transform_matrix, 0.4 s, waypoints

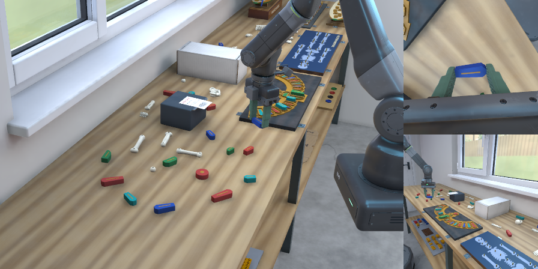R 365 -307 74, 0 1 -100, -50 87 0, 51. Base. Camera 623 1234 833, -5 -88 -47, -100 4 3
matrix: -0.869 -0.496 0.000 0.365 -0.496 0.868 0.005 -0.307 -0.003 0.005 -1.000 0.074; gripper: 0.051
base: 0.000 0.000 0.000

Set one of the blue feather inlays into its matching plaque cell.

matrix: -0.868 -0.496 0.000 0.364 -0.496 0.868 0.004 -0.306 -0.002 0.004 -1.000 0.074; gripper: 0.042
base: 0.002 -0.001 -0.019
